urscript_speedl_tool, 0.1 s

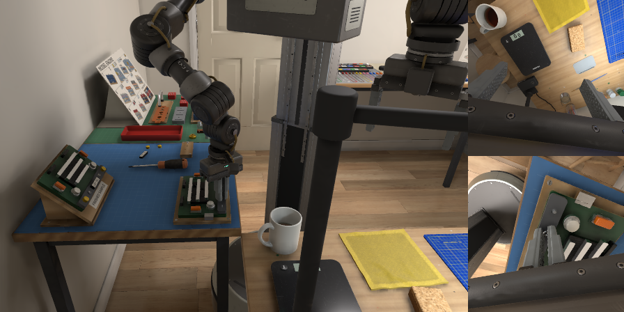R -27 543 788, 0 100 0, -81 0 -58, 7. L 298 227 524, 0 100 0, 81 0 -59, 110. Camera 590, 1 47 88, 100 -2 0

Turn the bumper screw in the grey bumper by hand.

speedl(in_tool([-0.008, 0.002, 0.001, 0.01, 0.00, 2.26]), a=5) # right
rq_move(254) # right
speedl(in_tool([0.000, 0.000, 0.000, 0.00, 0.00, 0.00]), a=5) # left
rq_move(0) # left
